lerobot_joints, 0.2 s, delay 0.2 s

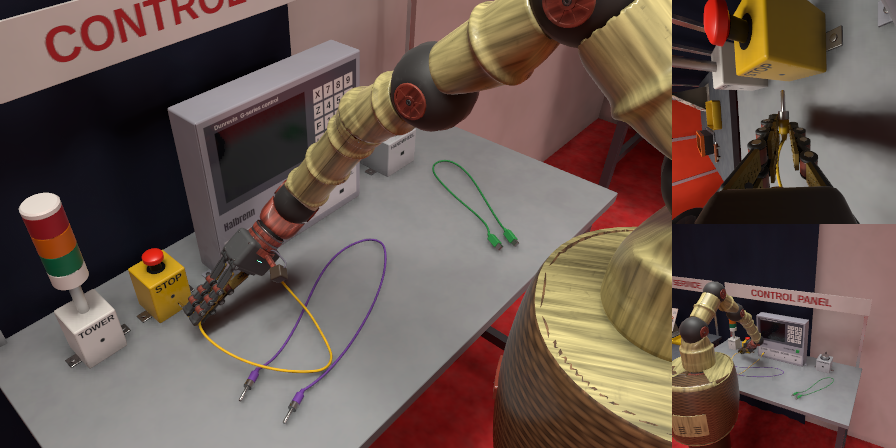R joints 22 51 71 22 77 50 -53, 745 -67 908, 50 60 -63, -26 -59 -77, 14. Torso joints 481. Base. Camera 222 555 1735, 28 -72 -63, -94 -35 -2
{"j1.pos": 22.1, "j2.pos": 51.0, "j3.pos": 71.3, "j4.pos": 21.8, "j5.pos": 77.0, "j6.pos": 49.5, "j7.pos": -53.4, "grip.pos": 10, "t1.pos": 480.5, "forward.pos": 0.0, "left.pos": 0.0, "turn_left.pos": 0.0}

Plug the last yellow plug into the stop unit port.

{"j1.pos": 22.2, "j2.pos": 55.2, "j3.pos": 65.9, "j4.pos": 20.6, "j5.pos": 73.8, "j6.pos": 50.6, "j7.pos": -49.9, "grip.pos": 0, "t1.pos": 480.5, "forward.pos": 0.0, "left.pos": 0.0, "turn_left.pos": 0.0}
